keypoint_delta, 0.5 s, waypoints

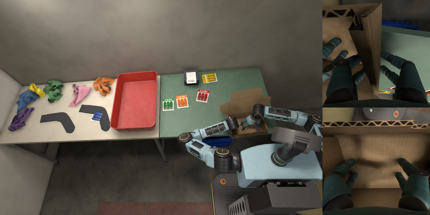R 442 1374 609, 0 100 0, -99 0 -11, 92, tips 18 -53 131, 19 55 131, -19 54 131, -19 -54 131. L 297 1360 614, 11 92 37, -99 14 -5, 23, tips 18 16 128, 19 -23 131, -19 -19 130, -19 15 128. Base. Camera 1390, -13 85 51, 99 15 0

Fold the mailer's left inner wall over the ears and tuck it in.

R500513500506499499497499499t500498500i500499501m500502500r500500500 L487500501541494504495498501t500495499i500519494m500520492r500487495 B500500500
